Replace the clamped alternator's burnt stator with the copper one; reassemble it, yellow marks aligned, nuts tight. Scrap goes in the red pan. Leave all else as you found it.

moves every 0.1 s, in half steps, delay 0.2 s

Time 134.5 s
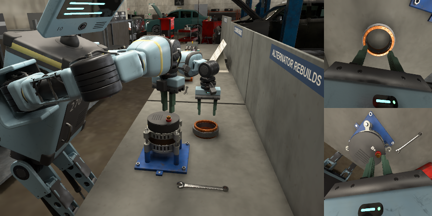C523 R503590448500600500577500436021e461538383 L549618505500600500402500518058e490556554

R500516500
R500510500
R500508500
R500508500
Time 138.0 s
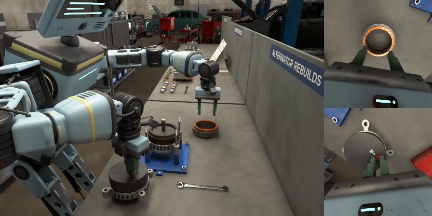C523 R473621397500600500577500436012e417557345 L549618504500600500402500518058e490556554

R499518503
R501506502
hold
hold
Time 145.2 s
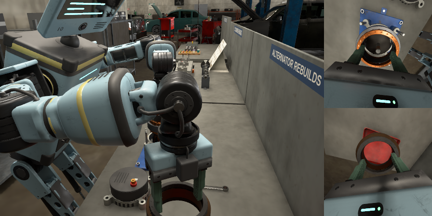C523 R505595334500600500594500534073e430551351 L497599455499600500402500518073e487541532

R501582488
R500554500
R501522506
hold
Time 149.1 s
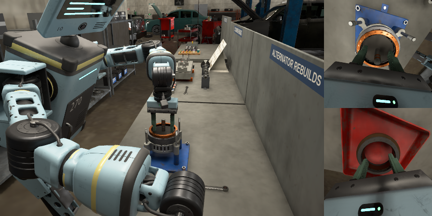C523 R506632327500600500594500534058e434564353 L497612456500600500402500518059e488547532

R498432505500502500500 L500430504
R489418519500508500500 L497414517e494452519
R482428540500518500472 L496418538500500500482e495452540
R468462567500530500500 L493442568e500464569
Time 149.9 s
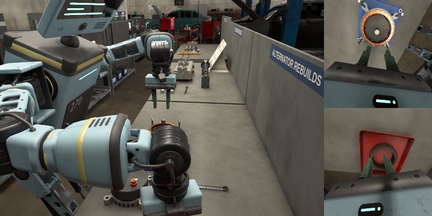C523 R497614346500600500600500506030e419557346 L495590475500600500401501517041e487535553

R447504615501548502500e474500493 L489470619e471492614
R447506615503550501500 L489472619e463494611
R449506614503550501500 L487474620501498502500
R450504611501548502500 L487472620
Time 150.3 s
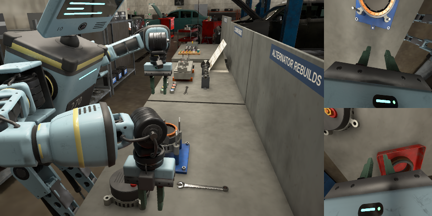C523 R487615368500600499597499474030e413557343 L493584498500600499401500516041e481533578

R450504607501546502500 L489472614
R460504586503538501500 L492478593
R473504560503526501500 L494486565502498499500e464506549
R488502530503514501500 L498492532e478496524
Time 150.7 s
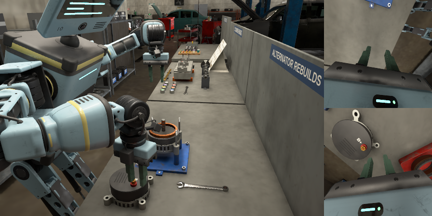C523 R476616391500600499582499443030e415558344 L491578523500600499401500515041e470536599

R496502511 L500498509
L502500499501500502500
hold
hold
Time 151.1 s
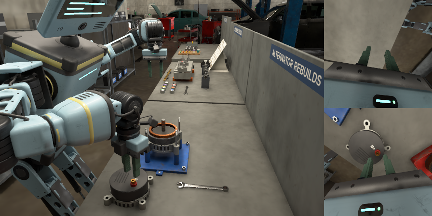C523 R473616397500600500576500436030e416558344 L490577529500600500401500514041e467535602

hold
R501518502498500501491 L500500500
R501536502
R501538502
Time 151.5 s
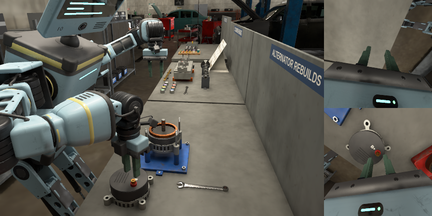C523 R473617397500600500577500436030e417558345 L490577529500600500401500514041e467535602

R500528500502500499494
R500518500
R500510500
R500508500e503492501
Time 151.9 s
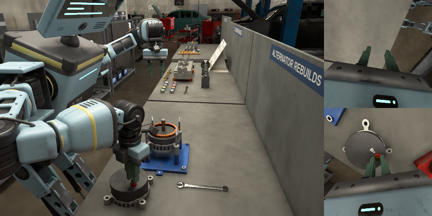C523 R473624397500600500577500436015e417561345 L490577529500600500401500514041e467535602

R500508500e503492501
Re500500500
hold
hold
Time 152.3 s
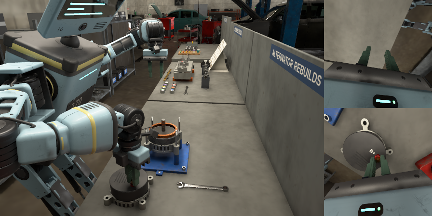C523 R473625397500600500577500436015e417560345 L490577529500600500401500514041e467535602

R502500499498500501485
hold
R500502500
hold
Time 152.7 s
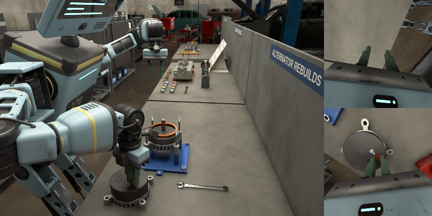C523 R473625397499600500577500436013e418560345 L490577529500600500401500514041e467535602

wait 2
R500470500
R500436500
R501398502
R499376503502500499500
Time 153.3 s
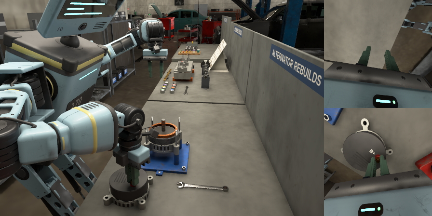C523 R474620397500600499577499436012e417558345 L490577529500600500401500514041e467535602

R499368503
R503370507e512454507
R513380527e536450518
R527394551e558450532
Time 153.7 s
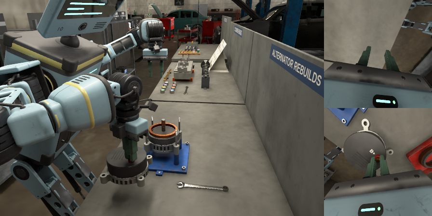C523 R473597397500600499577499436012e418550346 L490577529500600500401500514041e467535602

R545428578e581452547
R556462597e594462561
R561484608502498499500e594468570
R562494610e591478578
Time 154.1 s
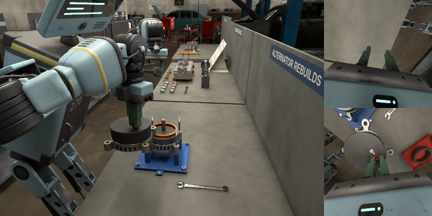C523 R483578412500600499576499436012e434541355 L490577529500600500401500514041e467535602

R561496608e586482585 L498500501
R561498606e576484588
R556498597e566490586
R547506582e552498575
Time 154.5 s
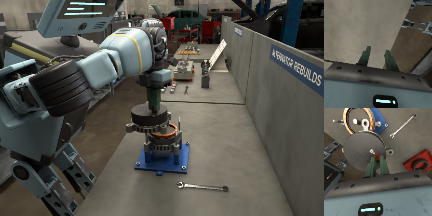C523 R496577436500600499577499436012e453536373 L490577529500600500401500514041e467535602

R529520550e531504545
R514530520e514510515
R504520503
hold
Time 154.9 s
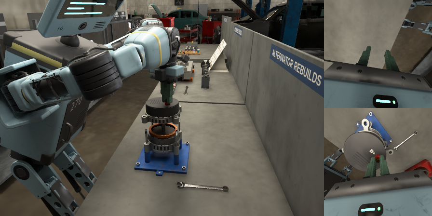C523 R503581448500600499577499436012e461537384 L490577529499600500401499514041e467535602

hold
R500496500501500502500
hold
hold
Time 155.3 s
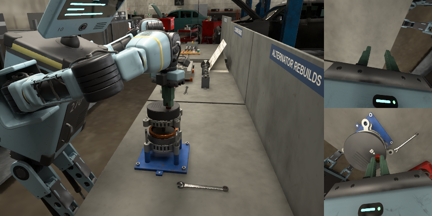C523 R503583448501600499577499436012e461537384 L490577529500600500401500514041e467535602

hold
R497502499505500502500
R497510499509500505500
R497514499
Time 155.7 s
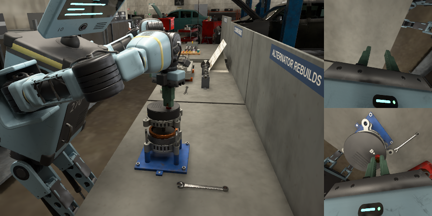C523 R503584448500600500577500436012e461538384 L490577529500600500401500514041e467536602

R500514500
R500514500503500501500
R498512501
R497506499
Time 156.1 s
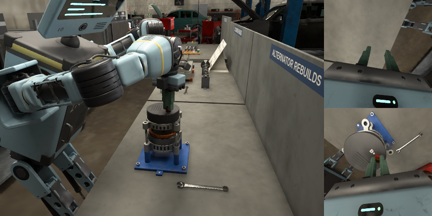C523 R503587448499600503577503436012e461541382 L490577529500600500401500514041e467536602

hold
hold
hold
hold
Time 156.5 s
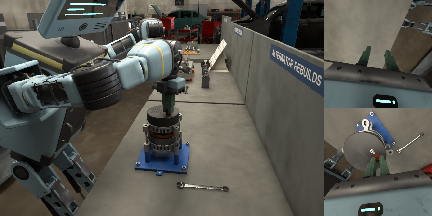C523 R503589448499600503577503436012e461542382 L490577529500600500401500514041e467536602

hold
hold
R498494501
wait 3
R498510501
R498524501
R500528500
R500520500
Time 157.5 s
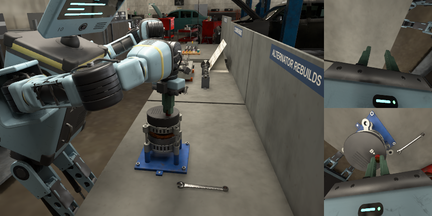C523 R502592448499600503577503436012e461543382 L490577529500600500401500514041e467536602

R498514501
R498510501
R498506501
R500502500
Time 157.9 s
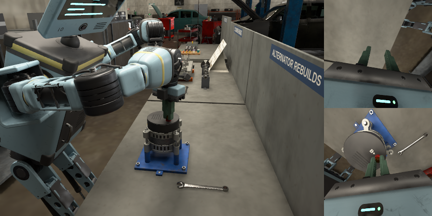C523 R502596448499600503577503436012e461545381 L490577529500600500401500514041e467536602

hold
hold
R500506500500500500516 L492512475496488500484
R500500500 L484528445493474499500
R503476496501498502500 L477542416489460501500
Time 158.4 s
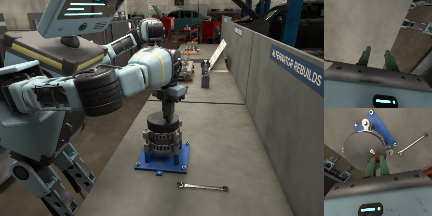C523 R502596448499600503577502436019e461545381 L489578527500600499401500511040e468536601

R508450489503490501496e493474499 L472550396487452500500e538494446
R527454465505462497500e487482486 L468554389486448498500e540488432
R546474440508436494500e486506476 L466554390485446496500
R556494424510424493500e486520471 L471560394487448495500
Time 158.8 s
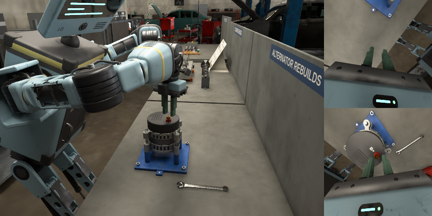C523 R505588445499600504585503447024e460542380 L483588507502600491403500477025e476534589

R558498423511422495500e490516480 L475562403488454493500
R549514436512418497500 L484582426488466495500
R537532453512416497500 L494604452492480497500
R519558475511420499500 L502622472497490499500
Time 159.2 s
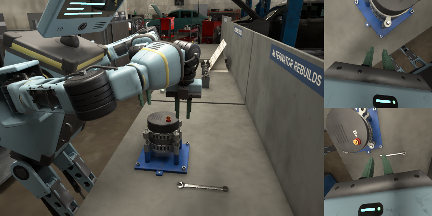C523 R518590428497599513599502510024e458547376 L478606485511598484416500445025e484536571

R502580499509428500500 L508622485
R494602510507446501500e506548504 L507602492
R491612513504466500500e503550501 L505574496
R490616512502484499500e500552500 L504540498
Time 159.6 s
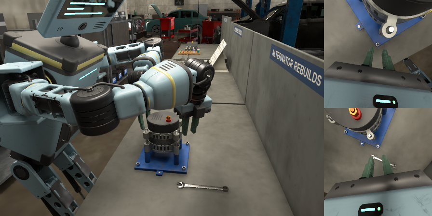C523 R519605427489598517586501551024e459557376 L478627482511598483418500443025e489551564

R492616511
R495592509 L500500500
R496568506
R497536504
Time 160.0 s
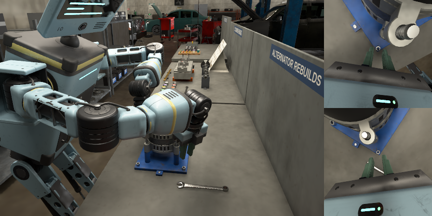C523 R517629429488598517582500557024e459568377 L479632482511598483418500443025e489554563

hold
hold
hold
hold
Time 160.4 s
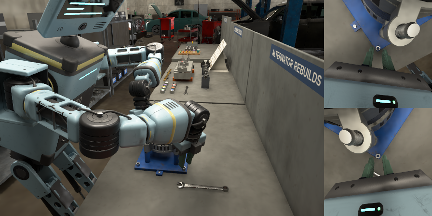C523 R516633430488598517582500557024e459570377 L479632482511598483418500443025e489554563

hold
hold
R502500499
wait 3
R500516500500498500497 L500516500500498500497
R502530499 L498530501499496498500
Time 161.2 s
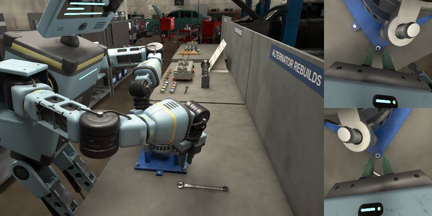C523 R516633429488598517582500557024e459570377 L479633482512598483418500443025e489554563

R502532499 L498530501499496498500e502514495
R502520499 L500520500
R499512498 L500512500
hold
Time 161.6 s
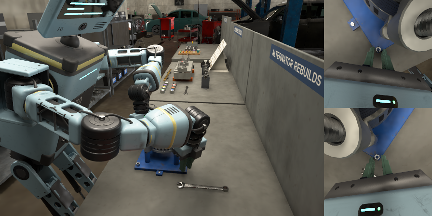C523 R517639429488598517582500558021e459573378 L478638482513598483419500441022e490557562

R500500500
R500500500500500500479 L502500499500500500479
hold
L500500500
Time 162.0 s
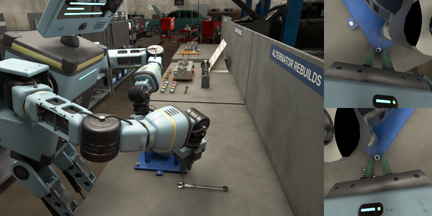C523 R517640429488598517582500558013e459574378 L479639482512598483419500441013e490558562

hold
hold
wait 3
R502472499 L499472503
R503444496500498500500e502468495 L497444504500498500500
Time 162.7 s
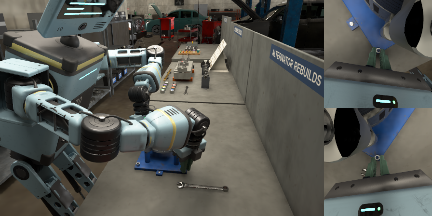C523 R517640429488598517582500558012e459574378 L478639482512598483419500441012e490558562

R503420496500490500500e505456497 L495422503500492500500
R499412498501480502500e508456503 L496412502500482500500
R501396502500466500500e512450510 L497398499501468502500
R501388502500454500500e512446516 L499390498501454502500
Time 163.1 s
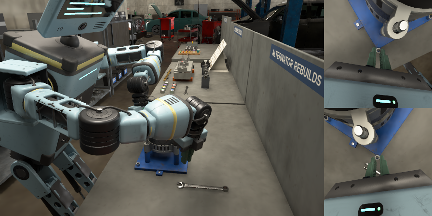C523 R517621429486598516575500566012e460566377 L478621483514598484425500433012e488548564

R495390509500444500500e516446523 L503392492498444501500
R489406519498436501500 L507406483500436500500
R479444535498426501500 L519442466500428500500e492452442
R473480544500424500500 L530480452500426500500e496470428
